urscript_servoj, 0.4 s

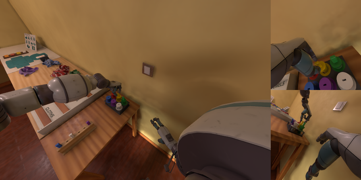R joints -46 -3 14 138 23 -8 -13, 279 -308 73, 57 -10 -82, 80 -14 58, 119, tips 21 -14 152, 30 130 154, 6 130 154. L joints 95 15 -105 83 73 -35 17, 707 -202 141, 1 -2 -100, -49 87 -2, 11, tips 21 -36 153, 23 -80 155, 9 -55 90. Torso joints 540. Camera 135 -43 742, 61 -37 -70, -52 -85 0
servoj([-0.7945, -0.0504, 0.2494, 2.4171, 0.4082, -0.1453, -0.2232]) # right
rq_move(0) # right
set_thumb([0.021, -0.014, 0.152]) # right
set_index([0.030, 0.130, 0.154]) # right
set_middle([0.006, 0.130, 0.154]) # right
servoj([1.6664, 0.2535, -1.8365, 1.4560, 1.2699, -0.6081, 0.3041]) # left
rq_move(231) # left
set_thumb([0.021, -0.036, 0.153]) # left
set_index([0.023, -0.080, 0.155]) # left
set_middle([0.009, -0.055, 0.090]) # left
set_torso([0.540])

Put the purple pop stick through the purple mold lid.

servoj([-0.7936, -0.0521, 0.2487, 2.4165, 0.4066, -0.1475, -0.2243]) # right
set_middle([0.006, 0.130, 0.155]) # right
servoj([1.7083, 0.3479, -1.8211, 1.6325, 1.0461, -0.7217, 0.6759]) # left
rq_move(225) # left
set_thumb([0.021, -0.034, 0.153]) # left
set_index([0.022, -0.082, 0.155]) # left
set_middle([0.009, -0.055, 0.092]) # left
